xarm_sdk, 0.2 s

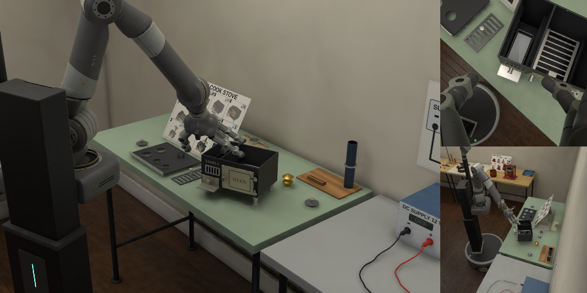R 458 -215 208, 45 11 -89, 34 -94 5, 103, tips 0 -70 176, 30 122 160, 0 57 178, -30 125 157. Base. Camera -1129 -1229 1057, 78 47 -41, 52 -86 0
arm.set_servo_cartesian([457.8, -215.4, 207.7, 176.7, -27.4, 21.4])
arm.set_gripper_position(577)
arm.move_thumb(0.0, -69.5, 176.0)
arm.move_index(30.3, 121.9, 159.6)
arm.move_middle(0.0, 57.2, 177.8)
arm.move_ring(-30.3, 124.6, 157.0)
base.move(0.0, 0.0, 0.0)

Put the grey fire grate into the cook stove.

arm.set_servo_cartesian([480.8, -202.4, 224.9, 176.2, -24.6, 26.5])
arm.set_gripper_position(468)
arm.move_thumb(0.0, -60.5, 176.0)
arm.move_index(30.3, 124.8, 156.7)
arm.move_middle(0.0, 44.2, 177.8)
arm.move_ring(-30.3, 124.9, 156.7)
base.move(-0.2, 0.0, 0.0)
